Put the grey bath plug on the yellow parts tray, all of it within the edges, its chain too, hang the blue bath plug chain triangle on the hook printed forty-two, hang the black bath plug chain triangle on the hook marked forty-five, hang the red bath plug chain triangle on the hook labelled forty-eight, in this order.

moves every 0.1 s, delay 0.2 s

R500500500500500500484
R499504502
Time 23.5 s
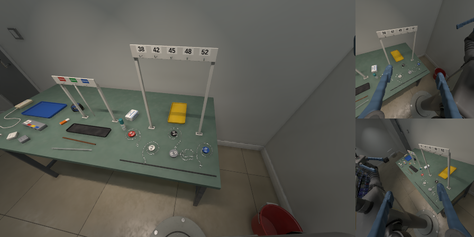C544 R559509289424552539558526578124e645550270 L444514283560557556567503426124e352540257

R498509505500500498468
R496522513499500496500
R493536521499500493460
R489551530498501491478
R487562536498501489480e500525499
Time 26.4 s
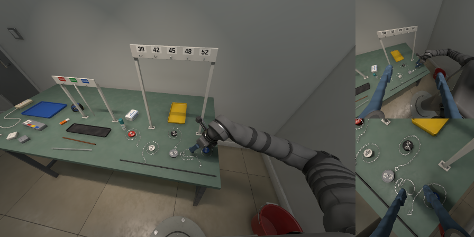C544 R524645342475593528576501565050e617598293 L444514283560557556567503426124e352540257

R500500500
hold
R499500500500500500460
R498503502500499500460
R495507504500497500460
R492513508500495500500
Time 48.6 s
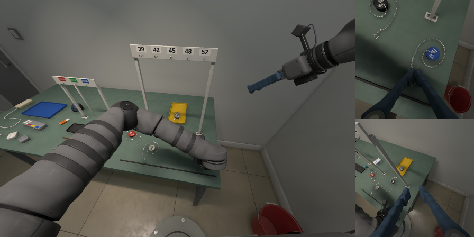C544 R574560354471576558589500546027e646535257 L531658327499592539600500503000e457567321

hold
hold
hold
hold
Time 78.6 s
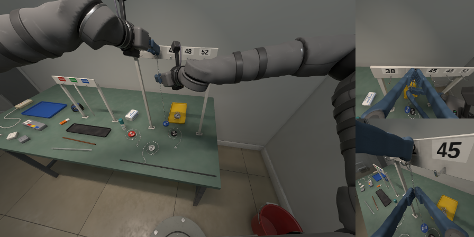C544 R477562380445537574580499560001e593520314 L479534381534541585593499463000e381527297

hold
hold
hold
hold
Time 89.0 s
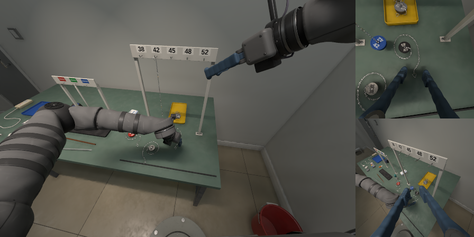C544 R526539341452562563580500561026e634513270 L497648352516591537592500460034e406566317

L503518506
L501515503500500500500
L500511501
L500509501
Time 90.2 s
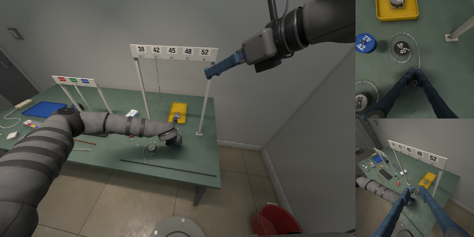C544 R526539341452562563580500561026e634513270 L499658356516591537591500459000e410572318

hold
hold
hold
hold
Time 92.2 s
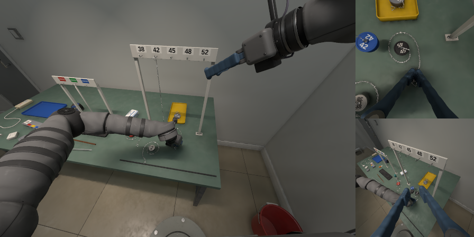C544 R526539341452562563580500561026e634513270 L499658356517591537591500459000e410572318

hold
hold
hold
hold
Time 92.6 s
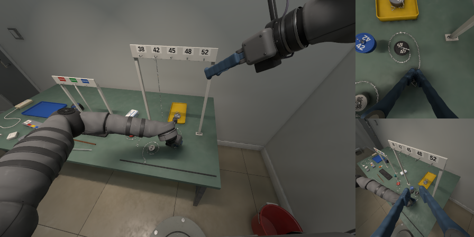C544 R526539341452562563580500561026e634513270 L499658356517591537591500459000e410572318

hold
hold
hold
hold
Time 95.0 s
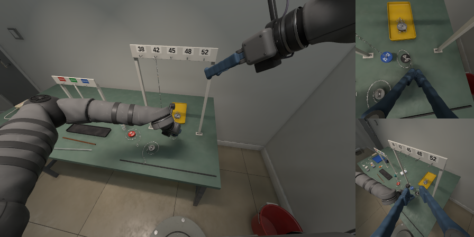C544 R526539341452562563579500561026e634514270 L497631358521587545591500458000e403557317

L495422508510501495500
L495422508510502495500
L495422508510502495500
L495421508510502495500
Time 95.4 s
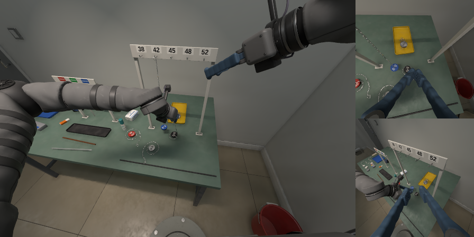C544 R526539341452562563579500561026e634514270 L496606360527580554590499456000e396544313

L496422507510502495500e488469484
L496426507510501496500
L497433507509501496500
L497446505507501497500
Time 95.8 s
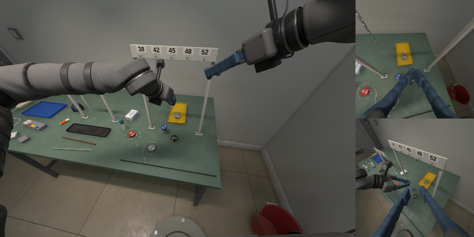C544 R526539341452562563580500561026e634514270 L495580363532572561589499454000e391535308

L498458504
L499470502
L501477501502500499500
L502479501
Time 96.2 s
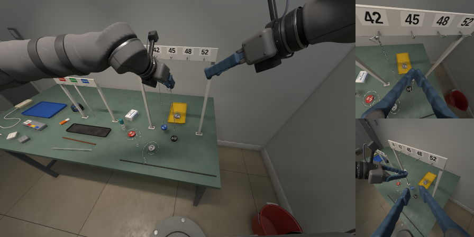C544 R526539341452562563580500561026e634513270 L493561365535565567588500453000e389528304

L504477502502500499500
L505475502502500499500
L506473502502500498500
L506472502503500498500
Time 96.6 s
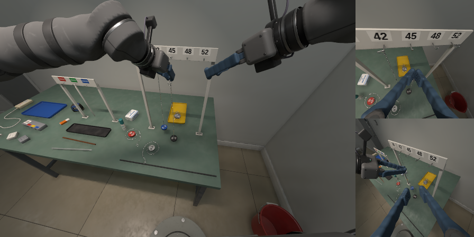C544 R526539341452562563580500561026e634513270 L494553365536564568588500453000e390524303

L506472503
L507473502503500499500
L506473503503500499500
L506475502503500499500
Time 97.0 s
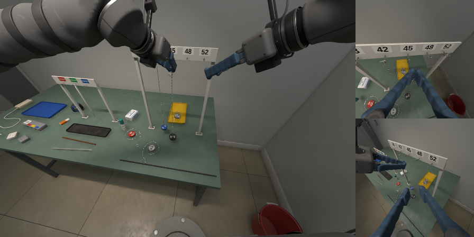C544 R526539341452562563580500561026e634513270 L496544366537561569588500453000e392521303

L506478503503500498500
L506481503503500498500
L506484502
L505488502502500499500
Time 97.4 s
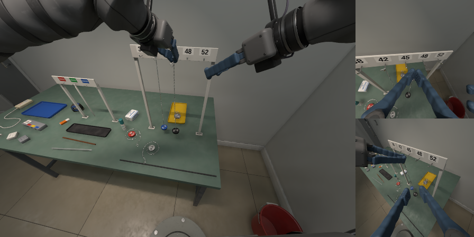C544 R526539341452562563580500561026e634513270 L498536367538559571588500453000e394518303

L504491502502500499500
hold
hold
hold
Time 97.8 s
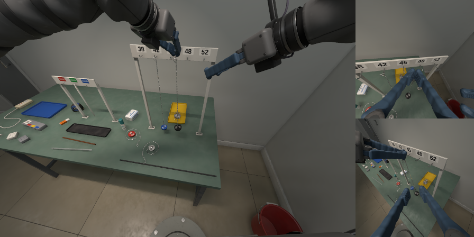C544 R526539341452562563580500561026e634513270 L500532368539557573588500453000e395516303

hold
hold
hold
hold
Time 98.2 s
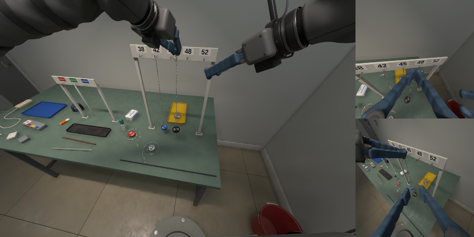C544 R526539341452562563580500561026e634513270 L500531368539556573588500453000e395516303

hold
hold
hold
hold
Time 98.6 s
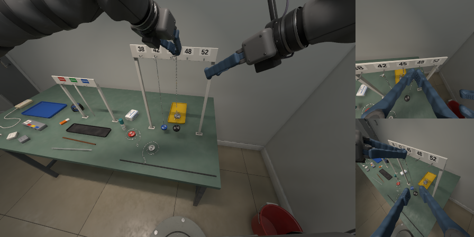C544 R526539341452562563580500561026e634513270 L500531368539556573588500453000e395516303

hold
hold
hold
hold
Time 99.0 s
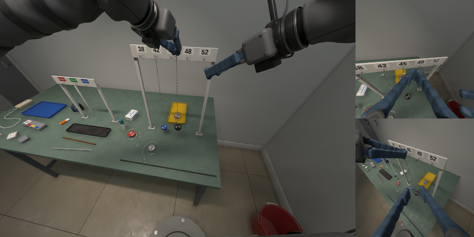C544 R526539341452562563580500561026e634513270 L500531368539556573588500453000e395516303

hold
hold
hold
hold
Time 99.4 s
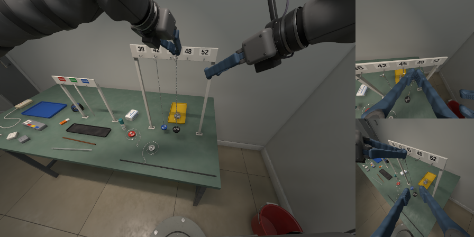C544 R526539341452562563580500561026e634513270 L500531368539556573588500453000e395516303

hold
hold
hold
hold
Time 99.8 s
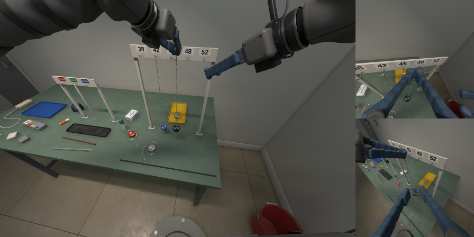C544 R526539341452562563580500561026e634513270 L500531368539556573588500453000e395516303

hold
hold
hold
hold
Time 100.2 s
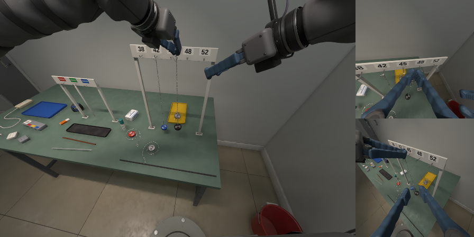C544 R526539341452562563580500561026e634513270 L500531368539556573588500453000e395516303

hold
hold
hold
hold
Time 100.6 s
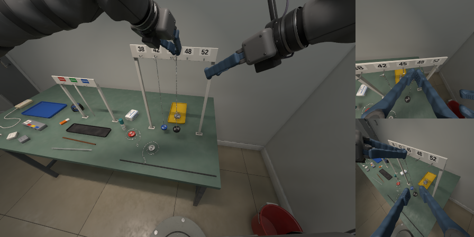C544 R526539341452562563580500561026e634513270 L500531368539556573588500453000e395516303

hold
hold
hold
hold
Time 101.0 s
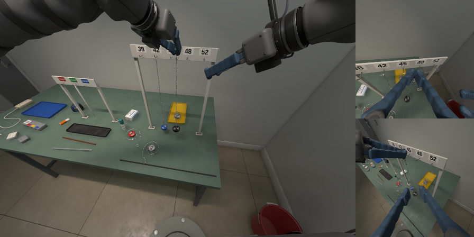C544 R526539341452562563580500561026e634513270 L500531368539556573588500453000e395516303

hold
hold
hold
hold
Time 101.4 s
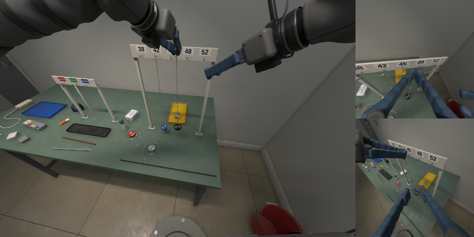C544 R526539341452562563580500561026e634513270 L500531368539556573588500453000e395516303

hold
hold
hold
hold
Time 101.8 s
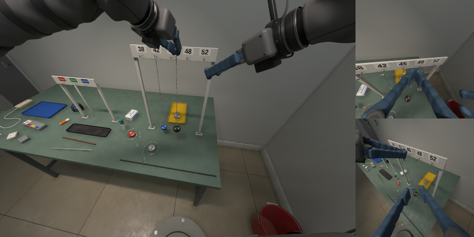C544 R526539341452562563580500561026e634513270 L500531368539556573588500453000e395516303

hold
hold
hold
hold
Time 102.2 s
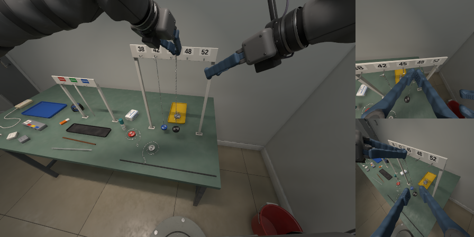C544 R526539341452562563580500561026e634513270 L500531368539556573588500453000e395516303

hold
hold
hold
hold
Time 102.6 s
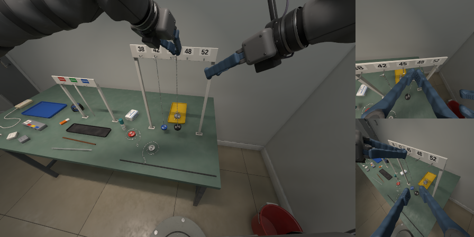C544 R526539341452562563580500561026e634513270 L500531368539556573588500453000e395516303

hold
hold
hold
hold
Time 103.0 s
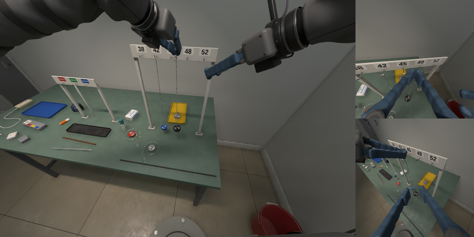C544 R526539341452562563580500561026e634513270 L500531368539556573588500453000e395516303

hold
hold
hold
hold
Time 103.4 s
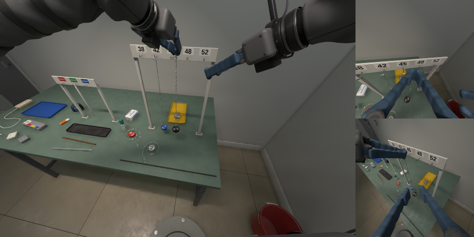C544 R526539341452562563580500561026e634513270 L500531368539556573588500453000e395516303

hold
hold
hold
hold
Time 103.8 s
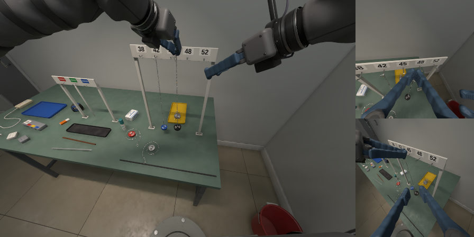C544 R526539341452562563580500561026e634513270 L500531368539556573588500453000e395516303

hold
hold
hold
hold
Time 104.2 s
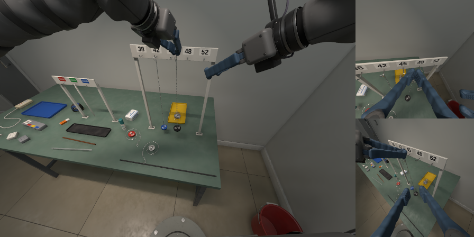C544 R526539341452562563580500561026e634513270 L500531368539556573588500453000e395516303

hold
hold
hold
hold
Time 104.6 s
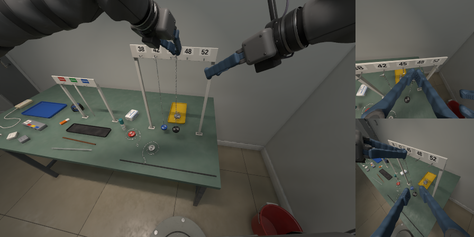C544 R526539341452562563580500561026e634513270 L500531368539556573588500453000e395516303

hold
hold
hold
hold
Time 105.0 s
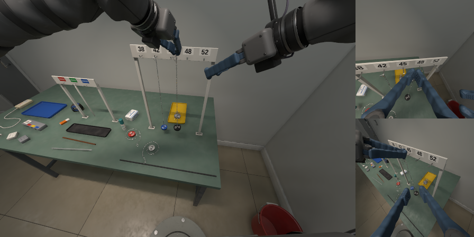C544 R526539341452562563580500561026e634513270 L500531368539556573588500453000e395516303

hold
hold
hold
hold
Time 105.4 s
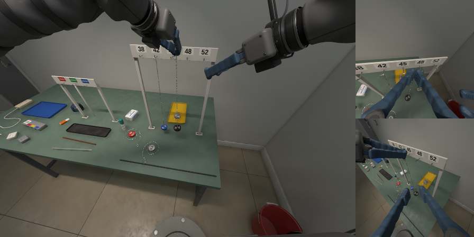C544 R526539341452562563580500561026e634513270 L500531368539556573588500453000e395516303

hold
hold
hold
hold
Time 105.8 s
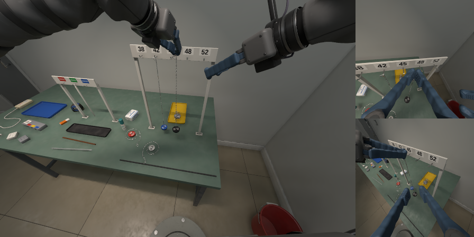C544 R526539341452562563580500561026e634513270 L500531368539556573588500453000e395516303

hold
hold
hold
hold
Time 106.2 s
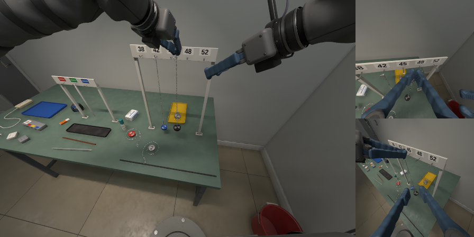C544 R526539341452562563580500561026e634513270 L500531368539556573588500453000e395516303

hold
hold
hold
hold
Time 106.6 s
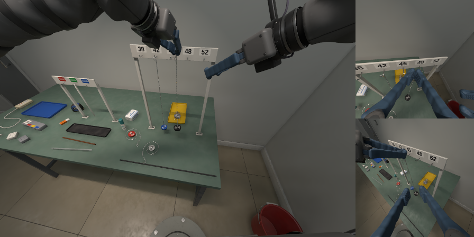C544 R526539341452562563580500561026e634513270 L500531368539556573588500453000e395516303

hold
hold
hold
hold
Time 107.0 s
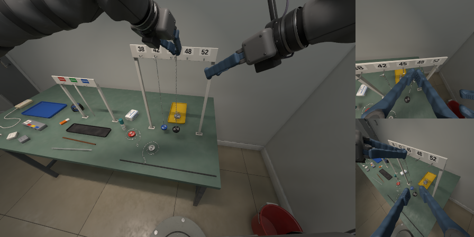C544 R526539341452562563580500561026e634513270 L500531368539556573588500453000e395516303

hold
hold
hold
hold
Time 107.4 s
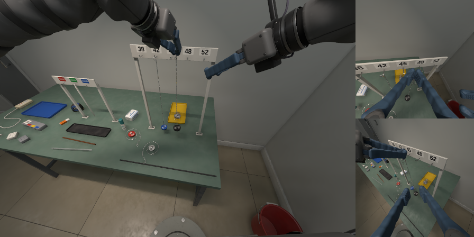C544 R526539341452562563580500561026e634513270 L500531368539556573588500453000e395516303

hold
hold
hold
hold
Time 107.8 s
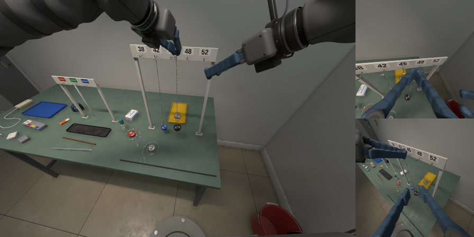C544 R526539341452562563580500561026e634513270 L500531368539556573588500453000e395516303

hold
hold
hold
hold
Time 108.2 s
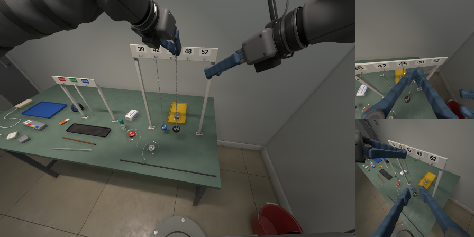C544 R526539341452562563580500561026e634513270 L500531368539556573588500453000e395516303

hold
hold
hold
hold
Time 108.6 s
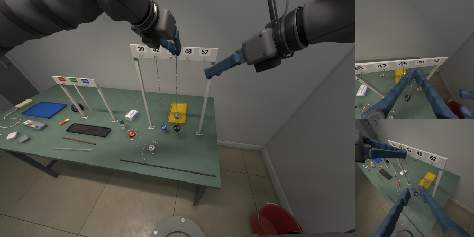C544 R526539341452562563580500561026e634513270 L500531368539556573588500453000e395516303

hold
hold
hold
hold
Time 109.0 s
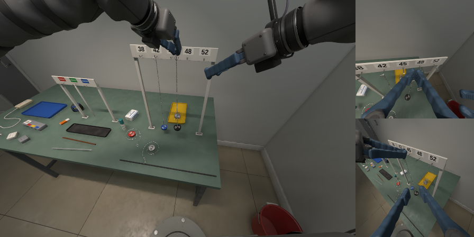C544 R526539341452562563580500561026e634513270 L500531368539556573588500453000e395516303

hold
hold
hold
hold
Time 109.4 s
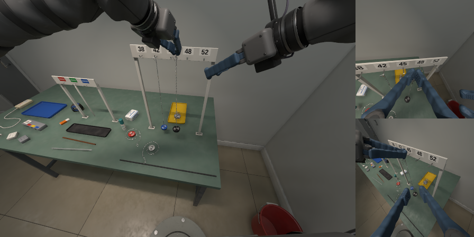C544 R526539341452562563580500561026e634513270 L500531368539556573588500453000e395516303

hold
hold
hold
hold
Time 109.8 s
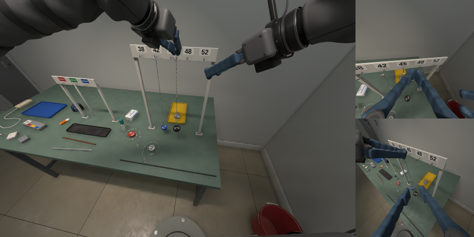C544 R526539341452562563580500561026e634513270 L500531368539556573588500453000e395516303

hold
hold
hold
hold
